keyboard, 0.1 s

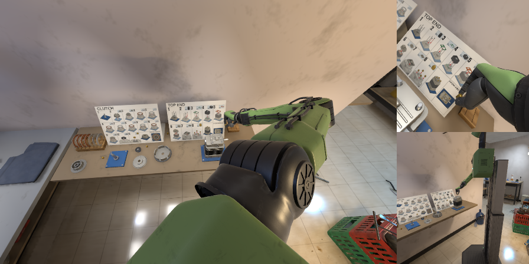R 182 684 559, -9 99 9, -35 -12 93, 4, tips 17 29 125, 17 51 126, 6 45 63, -10 43 55. Base. Head -49 54. Camera 891, 0 81 58, 100 0 0

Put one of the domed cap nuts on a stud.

> a23 r10 s9 q1 x4
